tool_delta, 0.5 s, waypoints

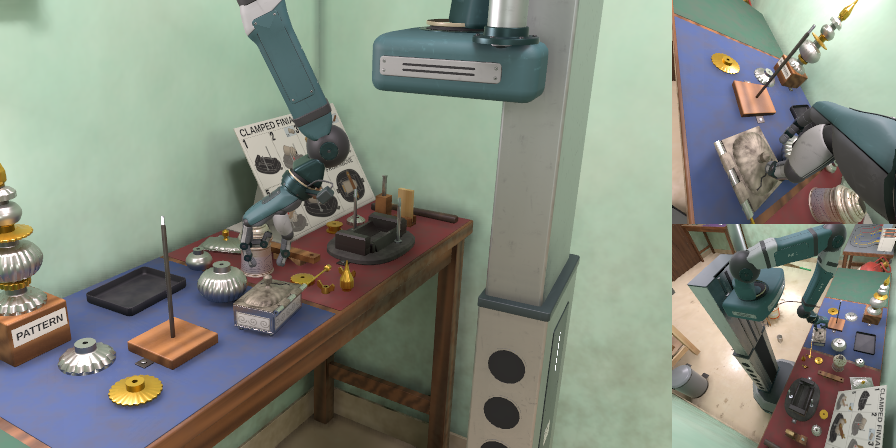R -124 489 1134, 0 100 0, -100 0 -6, 21, tips 15 21 124, 15 72 125, 7 43 74. Base. Camera 611, 0 35 94, 100 -1 0

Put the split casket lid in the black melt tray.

R502500514500500500493t500505500i500495500m500500500 B500500500
